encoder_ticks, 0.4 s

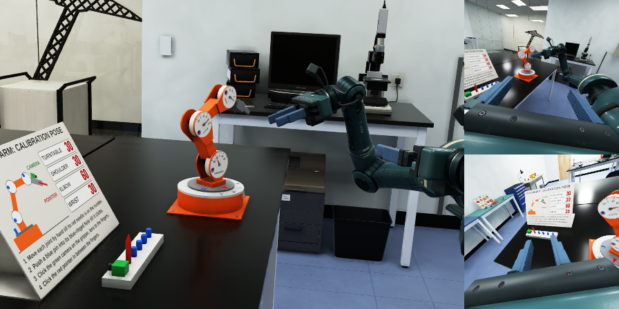R joints 39 67 13 122 -107 80 23, 460 -368 306, 92 19 -33, 18 -98 -5, 35. L joints 55 28 -2 129 -77 75 -4, 334 79 333, 14 -99 -7, -99 -13 -10, 110. Torso joints 343. Base. Camera 793 946 546, -16 -96 -24, -99 16 4
2496,2811,2197,3439,830,2961,2307,35,2668,2371,2021,3517,1176,2901,2005,110,343,0,0,2048

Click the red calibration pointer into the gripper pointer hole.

2683,2711,1878,3368,666,2953,2354,32,2670,2371,2021,3516,1177,2901,2005,110,342,0,0,2048
